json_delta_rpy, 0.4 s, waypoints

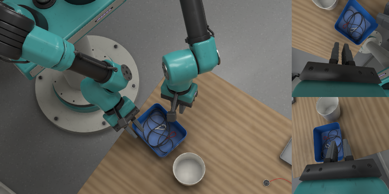R 593 -109 905, 75 5 -66, -1 -100 -9, 18. L 645 29 972, 19 -16 -97, -91 -40 -11, 12. Camera 976 -305 2354, -29 19 -94, 68 73 -6

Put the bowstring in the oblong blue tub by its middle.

{"right": {"position": {"x": -20.3, "y": -14.6, "z": 45.6}, "rotation": {"roll": 0.1, "pitch": 0.1, "yaw": 0.0}}, "left": {"position": {"x": 0.0, "y": 0.1, "z": 0.3}}}
